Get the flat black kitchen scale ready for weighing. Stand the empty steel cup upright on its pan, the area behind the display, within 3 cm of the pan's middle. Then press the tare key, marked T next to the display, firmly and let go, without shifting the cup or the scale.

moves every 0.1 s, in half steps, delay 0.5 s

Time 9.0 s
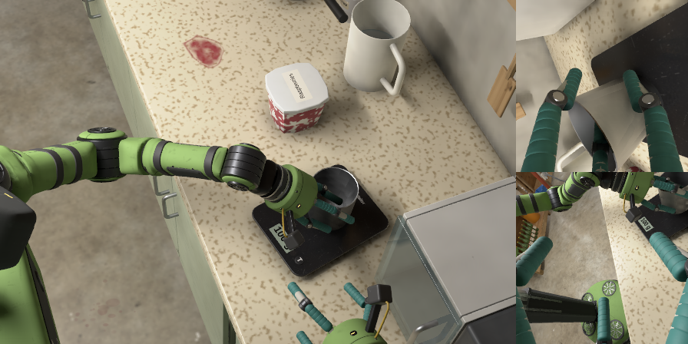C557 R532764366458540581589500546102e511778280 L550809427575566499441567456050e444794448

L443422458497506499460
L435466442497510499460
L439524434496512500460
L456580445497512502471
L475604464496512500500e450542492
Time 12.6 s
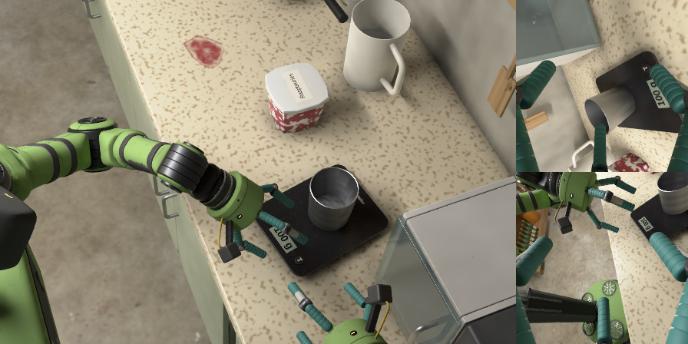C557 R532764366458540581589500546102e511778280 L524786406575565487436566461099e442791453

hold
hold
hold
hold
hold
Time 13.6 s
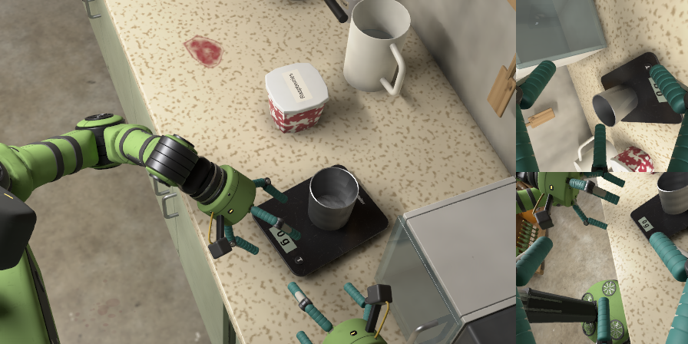C557 R532764366458540581589500546102e511778280 L522782405574565487435565461099e444790452

hold
hold
hold
hold
hold
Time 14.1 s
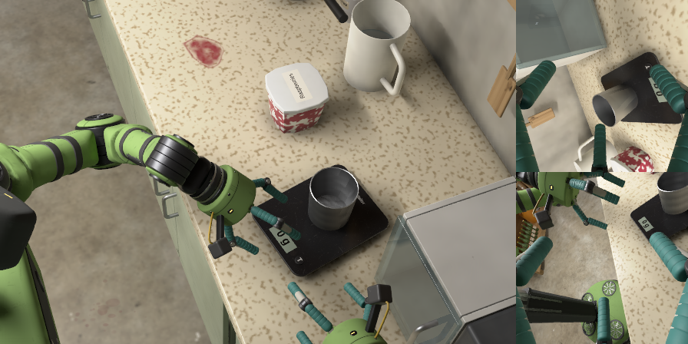C557 R532764366458540581589500546102e511778280 L522782405574565487435565461099e444790452

done
